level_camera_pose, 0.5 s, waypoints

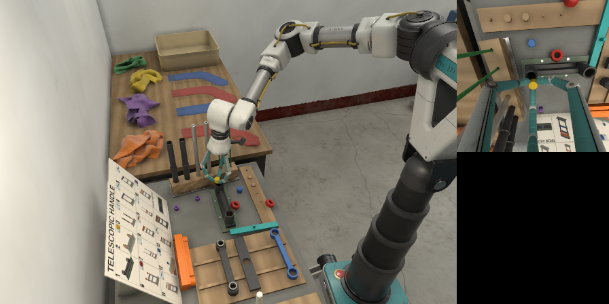R -55 855 843, -8 100 -2, -32 -5 -95, 16, tips 0 -14 199, 13 8 199, -13 7 199. Base. Camera 951, -1 65 76, 100 2 0
R486714461492600498468495405016t500500500i500500500m500500500 B500500500

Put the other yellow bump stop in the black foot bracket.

R488716462493600498468495405002t500508498i489494496m511494496
